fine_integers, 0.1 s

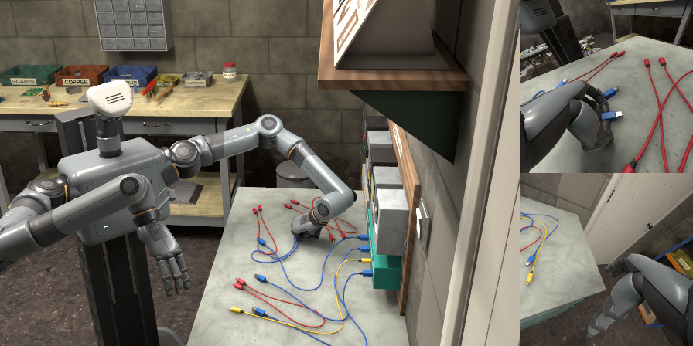R 503 -49 201, 0 0 -100, 100 0 0, 96, tips 17 -13 122, 29 106 123, 6 107 125, -18 107 121. L 342 517 -1, -18 36 -91, 78 62 9, 1, tips 17 -33 107, 25 -57 109, 6 -44 68, -13 -40 60. Base. Camera 1508 -472 1002, -74 51 -45, 58 82 -3
50288,-4945,20139,22213,22215,-6,9600,1684,-1271,12193,2906,10597,12349,560,10700,12461,-1797,10680,12108,34151,51725,-88,-11933,-25249,-3704,110,1665,-3274,10685,2482,-5676,10891,560,-4393,6820,-1323,-4009,6020,0,0,0

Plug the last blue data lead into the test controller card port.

50272,-4960,20141,22214,22215,-3,9600,1682,-1267,12195,2905,10593,12350,560,10697,12462,-1797,10676,12109,33946,50984,2131,-11946,-25293,-3704,0,1823,-4107,10351,2382,-4764,10348,560,-4393,6563,-1322,-4059,5813,2,0,4
